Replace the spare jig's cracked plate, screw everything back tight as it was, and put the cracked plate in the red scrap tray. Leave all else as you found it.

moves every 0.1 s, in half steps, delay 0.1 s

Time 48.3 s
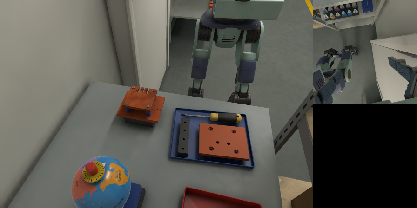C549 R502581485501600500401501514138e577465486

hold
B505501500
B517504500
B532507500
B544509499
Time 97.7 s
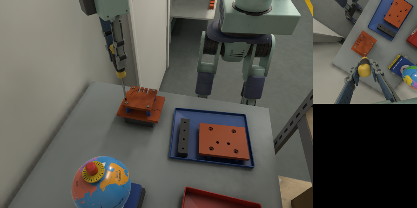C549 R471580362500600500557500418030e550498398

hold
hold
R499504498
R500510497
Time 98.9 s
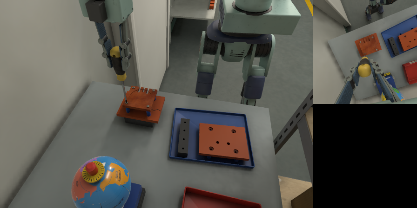C549 R471582361500600501599500486030e548496402

R500504500500396500500
R500504500500394500500e483490526
R500504500500396500500
R500504500499394498500
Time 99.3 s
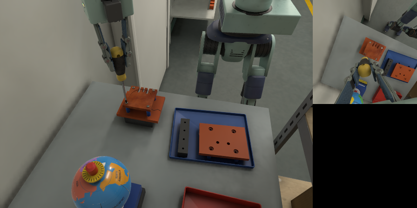C549 R472582361499600501580500561030e545494407

R500504500499394498500
R500504500500394500500
R500504500500392500500
R500504500500394500500
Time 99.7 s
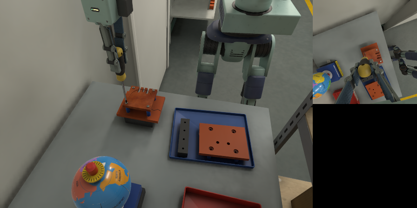C549 R472582361499600500511500599030e542493411

R500504503500398500500
R500504503500396500500
R498504501500394500500
R497504502502396499500
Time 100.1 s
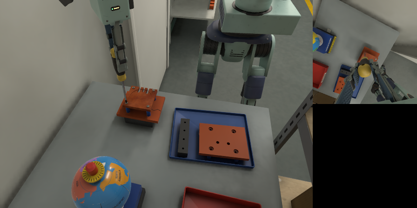C549 R472582362499600500437500578030e540493415

R497504502500396500500
R498504504500394500500
R497504502501396502500
R496504501501394502500
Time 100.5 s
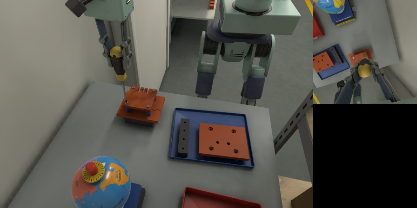C549 R472582362500600500400500510030e537493418

R496504501501396502500
R496504501501394502500
R496504501501394502500
R494504499501396502500
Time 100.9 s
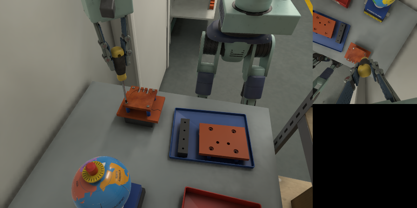C549 R471582362500600500423500436030e533494421

R494504499501394502500
R494504499501396502500
R496504498500394503500
R496504498498394501500
